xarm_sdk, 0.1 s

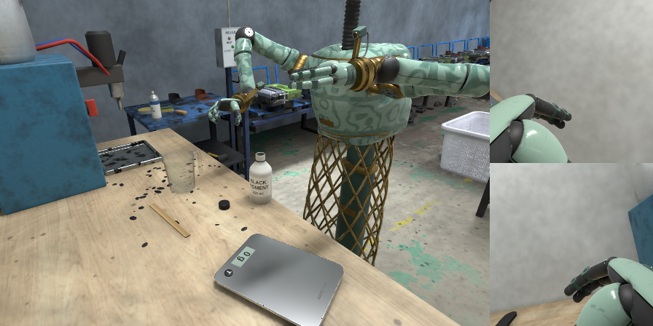R 472 -60 230, 43 82 -37, 89 -32 32, 46, tips 13 11 105, 18 68 106, 3 71 105. L 478 219 381, 71 -70 -7, -71 -71 -3, 81, tips 13 10 103, 18 -89 104, 3 -90 105. Camera 870 637 473, -49 -76 -43, -83 56 -4
right.set_servo_cartesian([472.0, -59.7, 229.8, 138.9, -60.5, 107.1])
right.set_gripper_position(483)
right.move_thumb(12.7, 11.0, 104.7)
right.move_index(17.7, 68.2, 105.6)
right.move_middle(3.5, 70.8, 105.4)
left.set_servo_cartesian([477.7, 219.2, 381.1, -153.6, -85.6, -71.3])
left.set_gripper_position(850)
left.move_thumb(12.7, 10.3, 103.3)
left.move_index(17.8, -89.0, 104.3)
left.move_middle(3.4, -89.5, 105.2)

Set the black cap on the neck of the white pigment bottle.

right.set_servo_cartesian([485.9, -49.7, 207.1, 147.8, -55.5, 103.1])
right.set_gripper_position(463)
right.move_thumb(12.7, 10.0, 104.7)
right.move_index(17.7, 69.2, 105.7)
right.move_middle(3.5, 68.8, 105.4)
left.set_servo_cartesian([489.8, 205.5, 334.1, -170.7, -85.1, -63.3])
left.move_middle(3.4, -89.5, 105.3)
